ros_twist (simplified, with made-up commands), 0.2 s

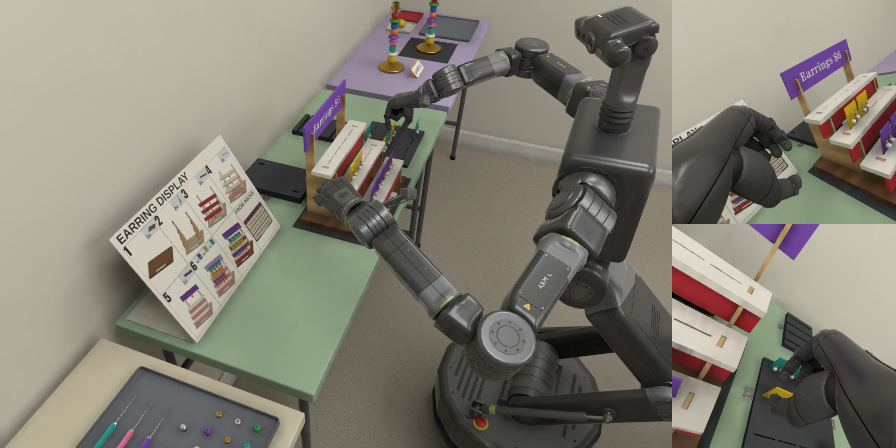R 568 -186 150, 16 2 -99, 98 -6 16, 8, tips 15 30 124, 15 63 126, 6 44 74, -10 41 66, -21 39 59. L 509 291 224, 30 -48 -82, -78 37 -50, 30, tips 15 -25 125, 21 -70 126, 4 -69 125, -13 -70 121, -28 -72 109. Base. Camera 106 1131 977, 34 -68 -66, -89 -45 0

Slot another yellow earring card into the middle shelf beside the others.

right_twist: {linear: {x: 0.103, y: -0.154, z: -0.137}, angular: {x: -0.03, y: -0.04, z: 0.04}}
right_gripper: {position: 0.009}
right_thumb: {thumb_x: 0.000, thumb_y: 0.000, thumb_z: 0.000}
right_index: {index_x: 0.000, index_y: 0.000, index_z: 0.000}
right_middle: {middle_x: 0.000, middle_y: 0.000, middle_z: 0.000}
right_ring: {ring_x: 0.000, ring_y: 0.000, ring_z: 0.000}
right_little: {little_x: 0.000, little_y: 0.000, little_z: 0.000}
left_twist: {linear: {x: -0.002, y: -0.002, z: 0.001}, angular: {x: 0.00, y: 0.00, z: 0.00}}
left_gripper: {position: 0.031}
left_thumb: {thumb_x: 0.000, thumb_y: 0.000, thumb_z: 0.000}
left_index: {index_x: 0.000, index_y: 0.000, index_z: 0.000}
left_middle: {middle_x: 0.000, middle_y: 0.000, middle_z: 0.000}
left_ring: {ring_x: 0.000, ring_y: 0.000, ring_z: 0.000}
left_little: {little_x: 0.000, little_y: 0.000, little_z: 0.000}
cmd_vel: {linear: {x: 0.000, y: 0.000}, angular: {z: 0.00}}
